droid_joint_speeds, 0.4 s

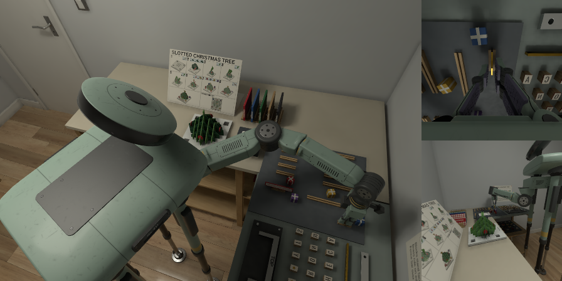R joints 29 103 97 67 75 89 -24, 519 -561 57, 0 0 -100, -94 -33 0, 12. Torso joints 605. Base. Camera -85 -498 1097, 45 45 -77, 63 -77 -9

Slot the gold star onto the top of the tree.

[-0.01, 0.00, 0.00, 0.01, 0.00, -0.01, 0.00, 1.00, 0.000, 0.000, 0.000, 0.000]
